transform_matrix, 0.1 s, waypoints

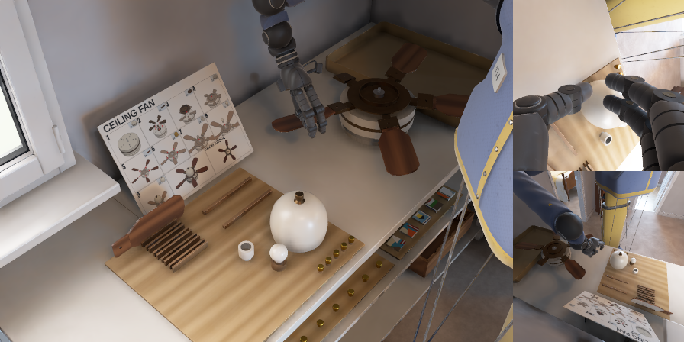R 429 -459 1024, -36 48 -80, -25 78 58, 14, tips 0 -19 176, 15 18 178, -15 17 178. Base. Camera 532 805 1996, 3 -75 -66, -100 -2 -3
matrix: -0.900 -0.252 -0.356 0.429 -0.407 0.776 0.481 -0.459 0.156 0.578 -0.801 1.024; gripper: 0.014; thumb: 0.000 -0.019 0.176; index: 0.015 0.018 0.178; middle: -0.015 0.017 0.178
base: 0.000 0.000 0.000

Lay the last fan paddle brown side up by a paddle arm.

matrix: -0.902 -0.246 -0.355 0.444 -0.403 0.774 0.488 -0.447 0.154 0.583 -0.798 1.022; gripper: 0.015; thumb: 0.000 -0.020 0.176; index: 0.015 0.017 0.178; middle: -0.015 0.016 0.178
base: 0.000 0.000 -0.001
